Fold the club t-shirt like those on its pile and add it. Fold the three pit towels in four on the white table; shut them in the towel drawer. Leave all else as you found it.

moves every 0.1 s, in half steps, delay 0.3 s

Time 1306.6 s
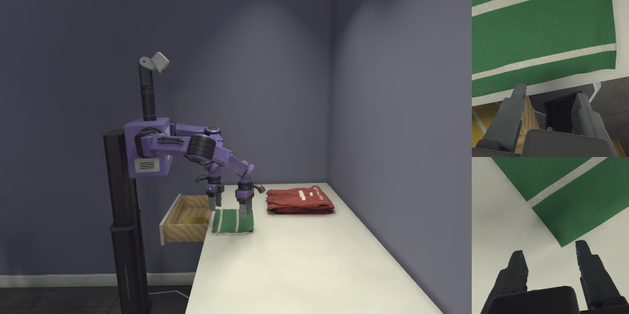C512 R508644588500600500539500592053e468549524 L470642610500600501461501408050e464560690

R508546515503460497500 L504554439501460498500e478534425
R503534512502470500500 L504540456501470498500e480528443
R500520508 L502524475
hold
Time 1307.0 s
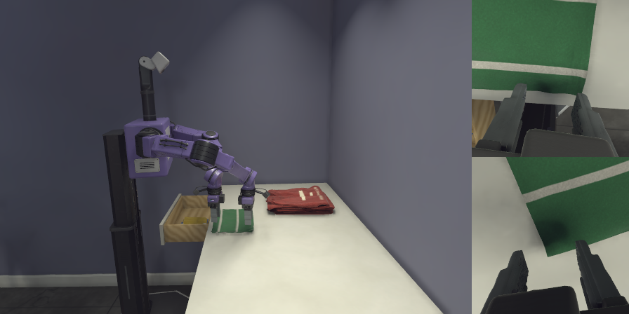C512 R510652590500600502512498599053e470555528 L471651597500600503488503401050e462566674

hold
hold
R500500500
hold
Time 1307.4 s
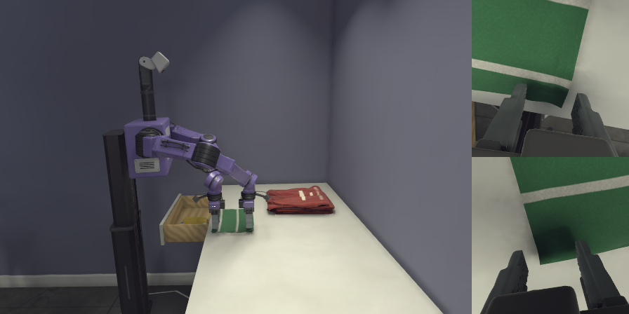C512 R511655591499600503502497600053e471558530 L472655592500600504498504400050e459569667

R500510500 L500510498
R497526503 L498526499
R495534503 L497534497
R497530503 L498530499
R500520500e499516502 L500522498
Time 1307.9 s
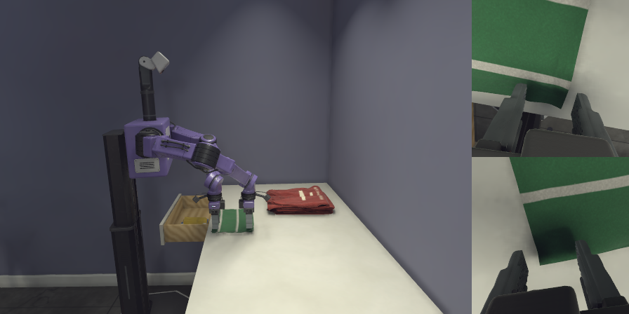C512 R511656591499600503502497600053e471558530 L472656592500600504498504400050e459569667

R500516500 L500516500
R500512500 L500514500
R500512500 L500512500
R500510500 L500510500
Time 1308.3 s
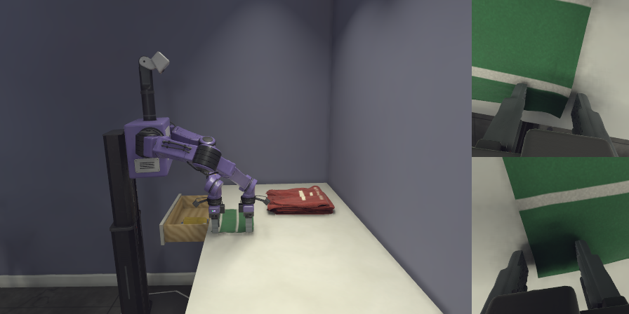C512 R510661592499600503502497600053e471560531 L471661592500600504498504400050e458572665

hold
hold
hold
R499500504500500500492 L499502504500500500494
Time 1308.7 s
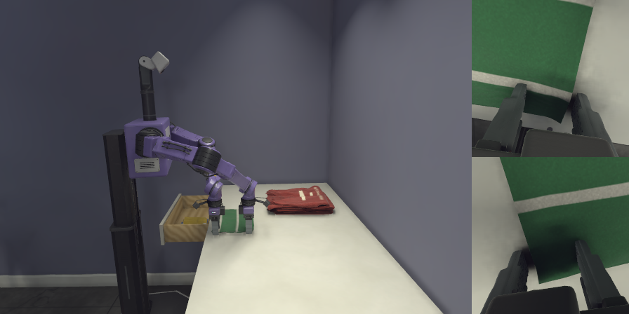C512 R510663592499600503502497600053e471562532 L471663592500600504498504400050e457573665

R500500508500500500484 L500502508500500500487
R500500510 L500502510
R501502512500500500492 L501502512498498500490
R501502512 L501502512498498500490e504506516
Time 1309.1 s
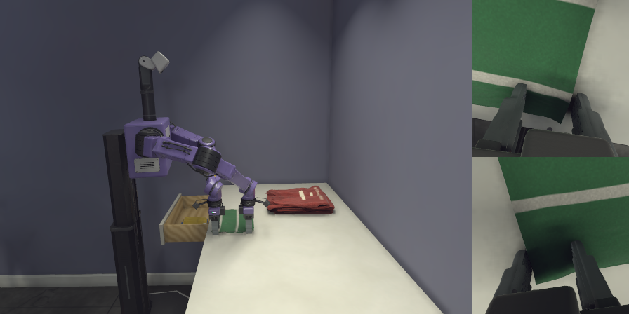C512 R510663592499600503502497600037e471562532 L471663592500600504498504400038e457573664

R500502510500500500492 L501504512500500500494
R500502510 L501504512500500500500
R500502510500500500493 L501504512500500500493
R501502512 L501504514
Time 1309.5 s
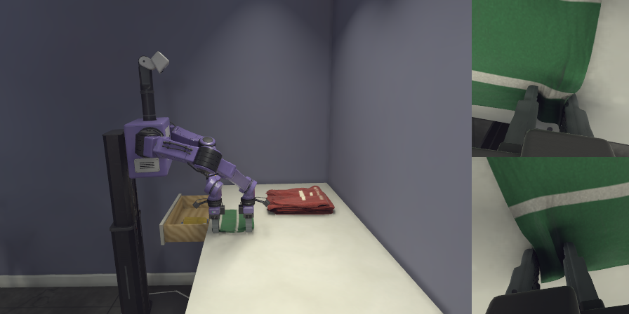C512 R510663594499600503502497600021e472562533 L471663594500600503498503400021e458573666

R501502512500500500494 L501504514500500500494
R501502512 L501504514
R502502510500500500495 L503504514500500500494
R502502510 L503504512500500500494
